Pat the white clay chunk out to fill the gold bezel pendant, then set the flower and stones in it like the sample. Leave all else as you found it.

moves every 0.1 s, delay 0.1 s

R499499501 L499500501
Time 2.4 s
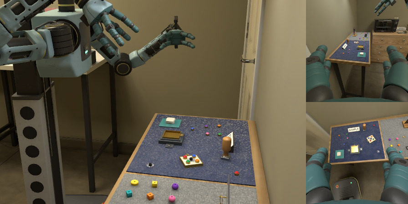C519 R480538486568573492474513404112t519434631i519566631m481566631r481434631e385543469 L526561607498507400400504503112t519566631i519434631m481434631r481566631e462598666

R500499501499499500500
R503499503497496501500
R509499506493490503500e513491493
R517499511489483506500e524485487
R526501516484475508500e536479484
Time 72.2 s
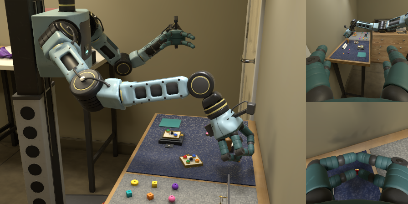C519 R559603437552581472453500412000t519493608i519507608m481509609r481491609e457571473 L526561607498507400400504503112t519566631i519434631m481434631r481566631e462598666

R498427506500482500500i500496497m500494495r500506495
R492430513500482500500m500494496r500506496
R483438522500482500500t500500501i500500501m500497498r500503498
R471455534500482500500e479494486
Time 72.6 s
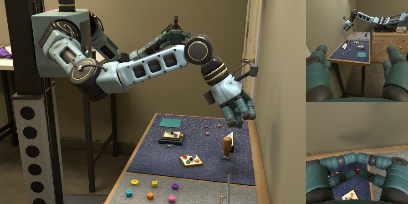C519 R558580439557581483472500404000t519493608i519506607m481509609r481491609e458563470 L526561607498507400400504503112t519566631i519434631m481434631r481566631e462598666

R462473545501481500500e466502483
R456488553501481500500t500500499i500500499e457504481
R454496557501481500500t500501498i500498498m500496497r500504497
R455499560500481501500t500503498i500496497m500494496r500506496
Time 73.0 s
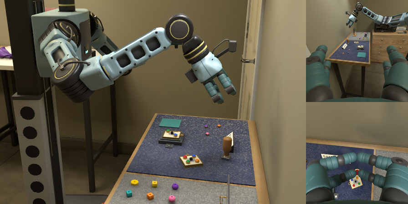C519 R547571453560580495492500400000t519493608i519507608m481509609r481491609e448561465 L526561606498507400400504503112t519566631i519434631m481434631r481566631e462597666

R456500562500481501500e458491487
R459501565501481501500t500500501i500500501m500497498r500503498e470502494
R462504565501481501500i500501500e480515500
R466512563501482501500e488525505
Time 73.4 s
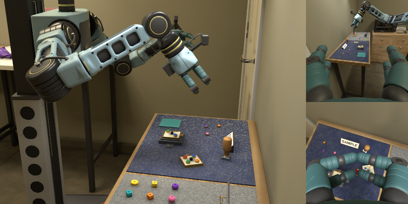C519 R533570473559580507513499401000t519493608i519507608m481509609r481491609e434560460 L526561607498507400400504503112t519566631i519434631m481434631r481566631e462597666

R472524558501482501500t500500499i500499499
R478541546501482501500t500502498i500497497m500495496r500505496
R484555534501481501500i500496497m500494496r500506496
R490565522501481501500
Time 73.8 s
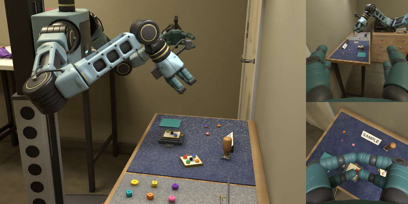C519 R525579491556581518533499405000t519493608i519507607m481509609r481491609e430569462 L526561607498507400400504503112t519566631i519434631m481434631r481566631e462597666

R493566513501482501500t500500501i500500501m500497498r500503498
R495559507500485500500
R496547504500488500500
R497529503t500500499
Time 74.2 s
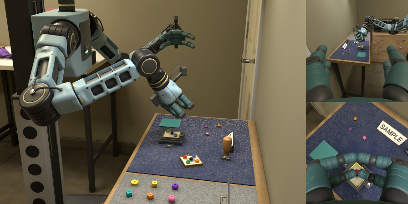C519 R523600496551581530550500414000t519493609i519507608m481509609r481491609e424579467 L526561607498507400400504503112t519566631i519434631m481434631r481566631e462597666

Rt500501498i500498498m500496497r500504497
R499504501t500502498i500496497m500494496r500506496
hold
Rt500500501i500500501m500497498r500503498
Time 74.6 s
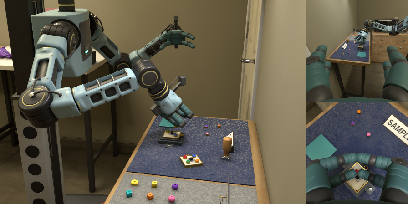C519 R523605496550581532554500416000t519493608i519506607m481509609r481491609e422581468 L526561607498507400400504503112t519566631i519434631m481434631r481566631e462597666

Ri500501500
R500503502
R502509503t500500499i500500499
R502513503t500502498i500497498m500495497r500505497
R501513502i500496498m500494496r500506496
R500511501i500496498
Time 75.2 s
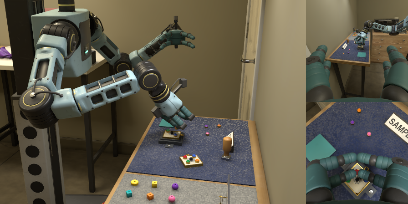C519 R524607497550581532554500416000t519493608i519507608m481509609r481491609e423581468 L526561607498507400400504503112t519566631i519434631m481434631r481566631e462597666

R499509501t500500501i500500501m500497498r500503498e500506504
R499506501i500501500
hold
Rt500500499
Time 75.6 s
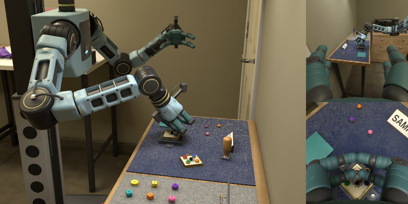C519 R524611497550581532554500416000t519493609i519507608m481509609r481491609e422583469 L526561607498507400400504503112t519566631i519434631m481434631r481566631e462597666

Rt500502498i500497498m500495497r500505497
Ri500496497m500494496r500506496
R499501500
Rt500501500i500499500m500496498r500504498
R499499500t500498500i500502500m500499498r500501498
R499498500t500494501i500506501m500503499r500497499
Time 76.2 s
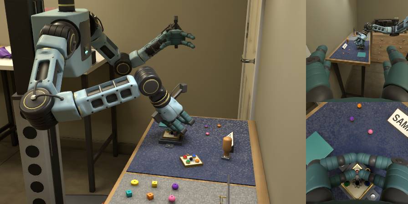C519 R524611497550581532554500416000t519493608i519506607m481509609r481491609e422583469 L526561607498507400400504503112t519566631i519434631m481434631r481566631e462597666

Rt500492501i500508501m500505500r500494500
R499497501m500506501r500494501
R499494501i500504501m500504501
R501490502500501500500
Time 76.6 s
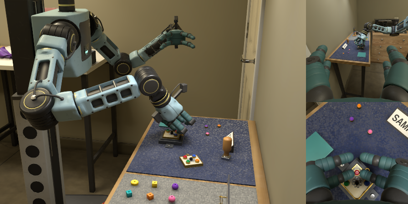C519 R524611497550581532554500416011t519486609i519513609m481513609r481487609e422583469 L526561607498507400400504503112t519566631i519434631m481434631r481566631e462597666

R509486506500505502500
R519484512499511504500
R531487517498516506500
R539492521498519507500e555500511
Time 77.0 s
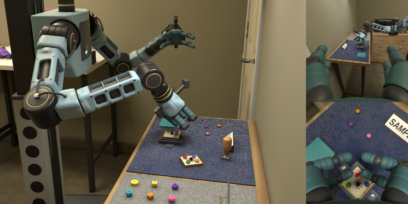C519 R526607498550582529550501414014t519485609i519515609m481515609r481485609e426581468 L526561607498507400400504503112t519566631i519434631m481434631r481566631e462597666

R543496523498521507500e561507522
R545497525498521507500e563510531
R546498526498521507500e563508537
R546499527498521507500e561503541
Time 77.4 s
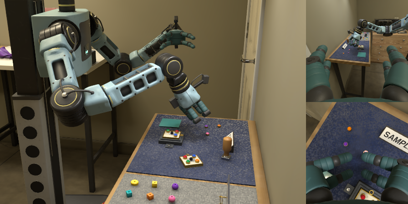C519 R540606504547587517530502405014t519485609i519515609m481515609r481485609e445582473 L526561607498507400400504503112t519566631i519434631m481434631r481566631e462598666

R545501527497521507500e558498544
R542503526497520507500e553494546
R535508522497518506500
R525512517498515505500
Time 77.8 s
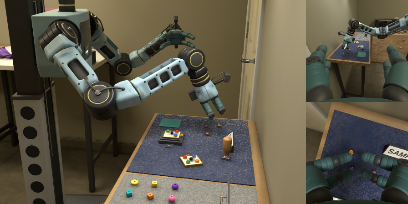C519 R555606512541591505507502400014t519485609i519515609m481515609r481485609e464582486 L526561607498507400400504502112t519566631i519434631m481434631r481566631e462597666

R514510510498510503500
hold
hold
hold
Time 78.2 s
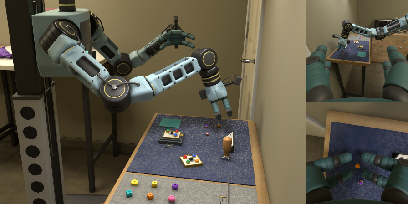C519 R562610516537593497493500400014t519485609i519515609m481515609r481485609e471581494 L526561607498507400400504503112t519566631i519434631m481434631r481566631e462597666

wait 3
R499500500
R500500500
hold
hold
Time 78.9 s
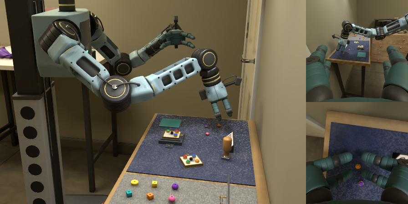C519 R562610516537593497493500400014t519485609i519515609m481515609r481485609e471581495 L526561607498507400400504503112t519566631i519434631m481434631r481566631e462597666

hold
R499501500
R499507498
R500514497501500500500
R500516497
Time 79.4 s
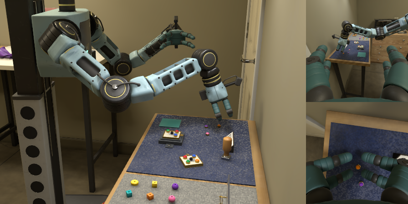C519 R562611516537593497493500400014t519485609i519515609m481515609r481485609e471581495 L526561607498507400400504503112t519566631i519434631m481434631r481566631e462597666

R500514499
R499510500
hold
hold
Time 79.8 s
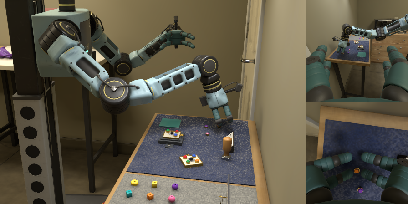C519 R562615515537593498493500400014t519485609i519515609m481515609r481485609e470582495 L526561607498507400400504503112t519566631i519434631m481434631r481566631e462597666

hold
hold
Rt500505500i500495500m500495500r500505500
hold
Rt500505500i500495500m500495500r500505500
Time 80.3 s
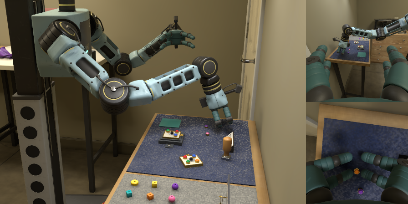C519 R562616515537593498493500400012t519486609i519514609m481514609r481486609e470583495 L526561607498507400400504503112t519566631i519434631m481434631r481566631e462597666

Rt500505500i500495500m500495500r500505500
Rt500505500i500495500m500495500r500505500
Rt500505500i500495500m500495500r500505500
Rt500500499i500499499m500498498r500502498
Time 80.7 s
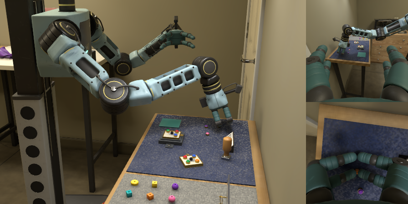C519 R562616515537593498493500400000t519493609i519508609m481509610r481491610e470583495 L526561607498507400400504503112t519566631i519434631m481434631r481566631e462597666

R499500500t500500498i500499498m500497497r500503497
hold
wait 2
R499496500
R498491500
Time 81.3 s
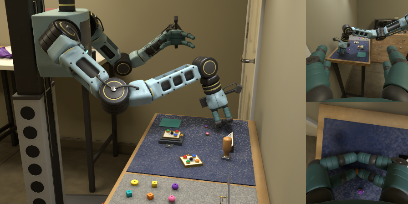C519 R562616515537593498493500400000t519493608i519507608m481509610r481491610e470583495 L526561607498507400400504503112t519566631i519434631m481434631r481566631e462597666

R496480499500497499500
R490471496500493499500
R475470487500487500500
R459474478500484500500e473500467
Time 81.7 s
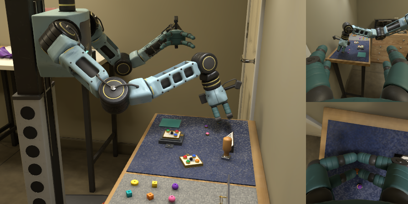C519 R561611515538593499496500400000t519493608i519507608m481509610r481491610e470581493 L526561607498507400400504503112t519566631i519434631m481434631r481566631e462597666

R446484471500482500500e458503459
R440492467500481500500e449501456
R437497466500480501500e442495455
R436499466500480501500e438487456
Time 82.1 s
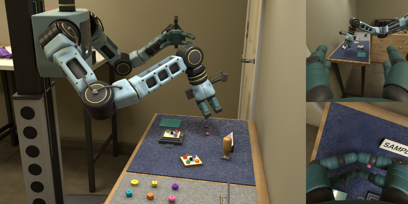C519 R547605507538592506514500401000t519493608i519507608m481509610r481491610e458582481 L526561607498507400400504503112t519566631i519434631m481434631r481566631e462597666

R436500466500480501500e435479460
R439501468500481501500e436475466
R447502474500483501500e445479477
R458504480500486501500
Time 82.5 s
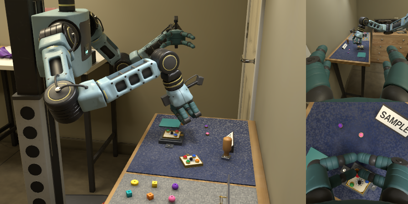C519 R527605496536592514535500406000t519493608i519507608m481509610r481491610e436577467 L526561607498507400400504503112t519566631i519434631m481434631r481566631e462597666

R474504488
R486503494499495501500
R494501498
hold
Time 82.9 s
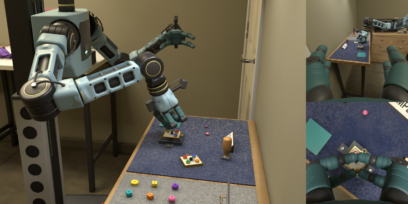C519 R516606491534592518546500411000t519493608i519507608m481509610r481491610e425574464 L526561607498507400400504503112t519566631i519434631m481434631r481566631e462597666

hold
hold
hold
R500505501
R501510502
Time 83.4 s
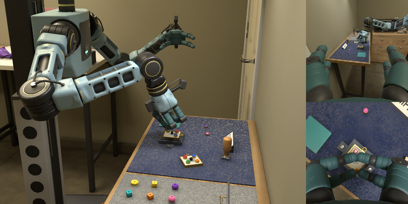C519 R516607491533593518547500412000t519493608i519507608m481509610r481491610e425574464 L526561607498507400400504503112t519566631i519434631m481434631r481566631e462597666

R501513502
R500512501
R499510501
R498508500
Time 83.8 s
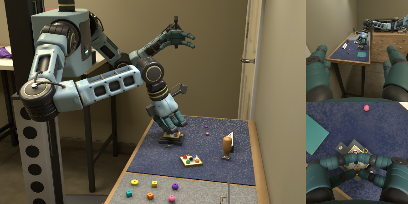C519 R516611491533593518547500412000t519493608i519507608m481509610r481491610e425575464 L526561607498507400400504503112t519566631i519434631m481434631r481566631e462597666

R499505501
hold
R499502501
Rm500497498
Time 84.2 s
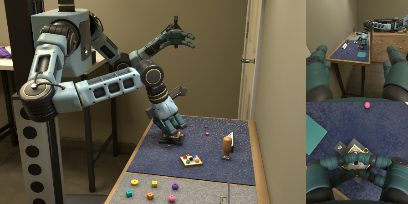C519 R516612491533593518547500412000t519493608i519507608m481509610r481491609e424575465 L526561607498507400400504503112t519566631i519434631m481434631r481566631e462597666

hold
hold
R499499501t500499500i500500499m500498498r500502498
R499498501t500496500i500503500m500501499r500498499
